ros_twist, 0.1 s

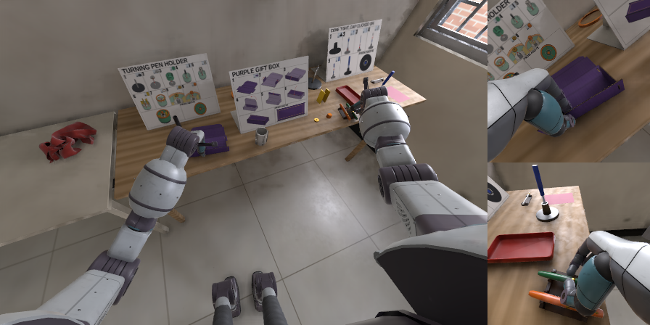R 830 -764 15, 53 13 -84, -7 -98 -19, 0, tips 24 40 134, 27 67 136, 9 54 83. L 663 114 25, 0 -1 -100, -100 -2 0, 0, tips 21 -49 152, 27 -65 154, 6 -65 154. Base. Camera 172 -11 670, 53 -8 -85, -16 -99 0

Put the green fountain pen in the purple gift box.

right_twist: {linear: {x: -0.005, y: 0.038, z: 0.141}, angular: {x: 0.00, y: 0.00, z: 0.09}}
right_gripper: {position: 0.000}
right_thumb: {thumb_x: 0.000, thumb_y: 0.000, thumb_z: 0.000}
right_index: {index_x: 0.000, index_y: 0.000, index_z: 0.000}
right_middle: {middle_x: 0.000, middle_y: 0.000, middle_z: 0.000}
left_twist: {linear: {x: 0.000, y: 0.000, z: 0.000}, angular: {x: 0.00, y: 0.00, z: 0.00}}
left_gripper: {position: 0.000}
left_thumb: {thumb_x: 0.000, thumb_y: 0.000, thumb_z: 0.000}
left_index: {index_x: 0.000, index_y: 0.000, index_z: 0.000}
left_middle: {middle_x: 0.000, middle_y: 0.000, middle_z: 0.000}
cmd_vel: {linear: {x: 0.000, y: 0.000}, angular: {z: 0.00}}
